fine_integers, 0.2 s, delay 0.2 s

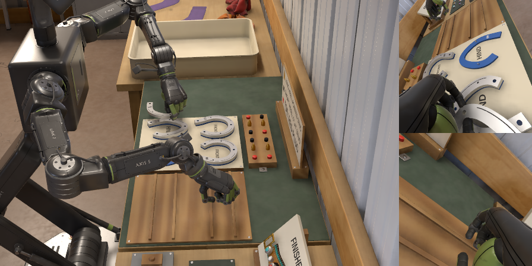R 528 -393 47, 1 -1 -100, 100 0 1, 13, tips 18 27 106, 18 67 108, 6 44 74, -10 40 66, -21 39 59. L 380 96 40, -1 -1 -100, -37 93 0, 8, tips 18 -30 107, 18 -62 108, 6 -45 63, -10 -43 56, -22 -42 51. Base. Camera 483 -1626 1076, 0 84 -54, 100 -2 -4
52791,-39276,4712,22161,22076,-17,1307,1765,2713,10632,1775,6671,10817,647,4370,7383,-1011,4013,6599,-2116,3921,5938,38046,9649,3962,5953,-30729,58,845,1750,-2986,10731,1781,-6198,10793,647,-4465,6302,-1002,-4289,5594,-2178,-4199,5065,0,0,0

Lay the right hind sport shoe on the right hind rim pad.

52797,-39276,4709,22170,22072,-22,1252,1761,2722,10624,1776,6605,10822,648,4336,7355,-1014,4011,6595,-2087,3895,5950,39240,4983,4005,10790,-29372,-67,0,1664,-4172,10035,1971,-5070,10210,649,-4473,6304,-1033,-4231,5628,-2140,-4200,5061,-5,-10,2
